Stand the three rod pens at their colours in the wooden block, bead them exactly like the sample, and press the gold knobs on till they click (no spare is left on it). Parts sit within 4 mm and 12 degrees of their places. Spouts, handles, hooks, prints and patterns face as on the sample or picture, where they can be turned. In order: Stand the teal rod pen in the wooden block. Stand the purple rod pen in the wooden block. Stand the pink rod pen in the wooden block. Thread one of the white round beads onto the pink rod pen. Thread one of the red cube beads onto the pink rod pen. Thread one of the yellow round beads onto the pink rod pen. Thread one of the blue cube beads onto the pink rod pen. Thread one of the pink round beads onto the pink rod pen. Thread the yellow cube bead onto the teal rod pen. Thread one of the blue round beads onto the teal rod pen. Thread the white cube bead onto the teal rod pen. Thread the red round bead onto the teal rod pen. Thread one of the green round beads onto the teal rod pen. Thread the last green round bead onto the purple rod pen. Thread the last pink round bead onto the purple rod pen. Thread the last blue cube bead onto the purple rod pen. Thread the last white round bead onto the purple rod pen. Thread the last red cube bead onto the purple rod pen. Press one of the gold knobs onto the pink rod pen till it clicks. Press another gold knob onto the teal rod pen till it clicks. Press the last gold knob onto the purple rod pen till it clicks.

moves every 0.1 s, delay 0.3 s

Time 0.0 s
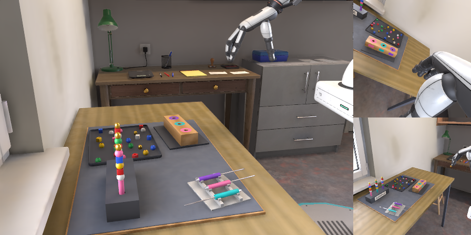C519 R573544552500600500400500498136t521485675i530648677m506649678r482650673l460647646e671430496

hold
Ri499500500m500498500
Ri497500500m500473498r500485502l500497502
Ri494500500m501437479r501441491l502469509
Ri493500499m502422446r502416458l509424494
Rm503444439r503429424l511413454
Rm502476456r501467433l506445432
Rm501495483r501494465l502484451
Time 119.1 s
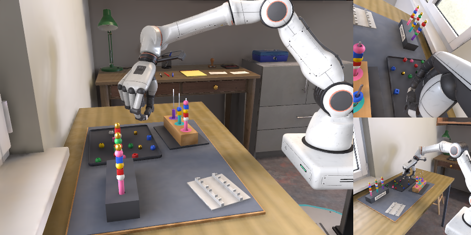C519 R472587495500600500458500409000t524551654i526581657m509562591r486558581l469559573e581499511

R518475505500517500500
R518475505501517500500
R519477505501517500500
R520480505500516500500
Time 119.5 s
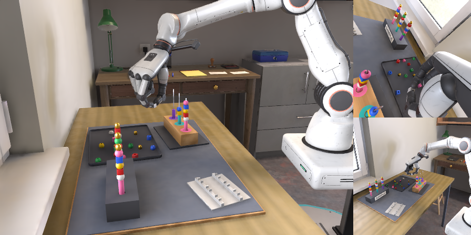C519 R480576497500600499436500423000t524551654i526581656m509564589r486560580l469560572e596489509

R521483506500516500500
R523486507501517500500
R523490507501516499500
R522494506500514499500
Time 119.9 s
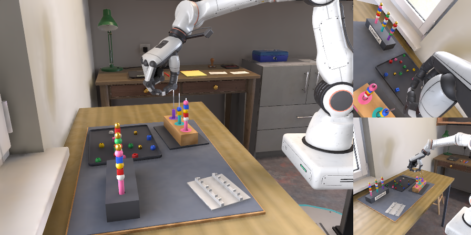C519 R488567500500600499418499443000t524551654i526581656m509564589r486560580l469560572e612483506

R518497505500511500500
R513499504501507500500
R507499502501504499500
hold
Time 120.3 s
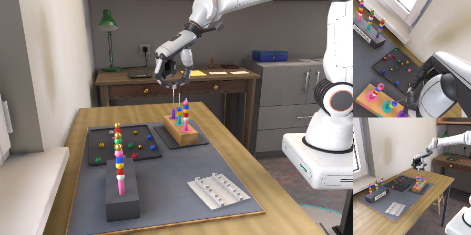C519 R497563503500600499406499465000t524551654i526581656m509564589r486560580l469560572e627481503

R501500500
hold
hold
hold
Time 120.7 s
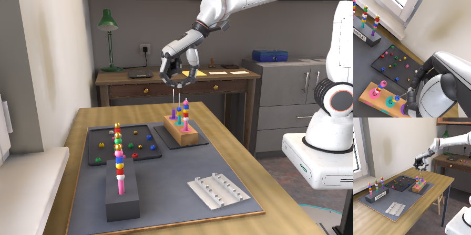C519 R501562504500600500404499472000t524551654i526581656m509564589r486560580l469560572e632480502

R501504499
R501508499
R501509499
R501507500
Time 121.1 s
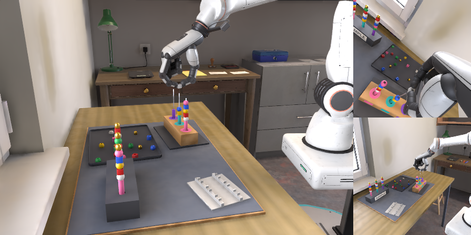C519 R501563504500600500404500472000t524551654i526581656m509564589r486560580l469560572e632480502

R501506500
R500506500
R500508500
R501512500
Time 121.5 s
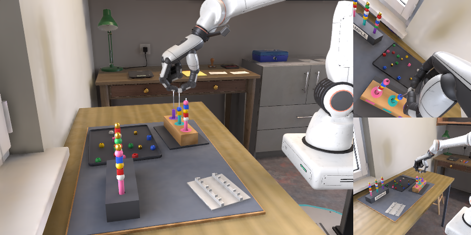C519 R501567503500600500404500472000t524551654i526581656m509564589r486560580l469560572e631480502

R501517500
R501521499
R501520499
R501514499
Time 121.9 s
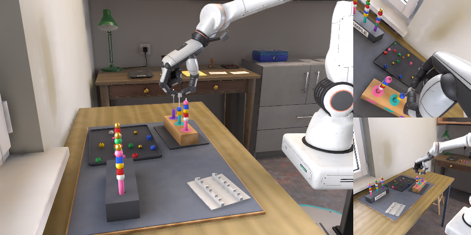C519 R501571503500600500404500472000t524551654i526581656m509564589r486560580l469560572e630480502

R501506500
hold
hold
hold
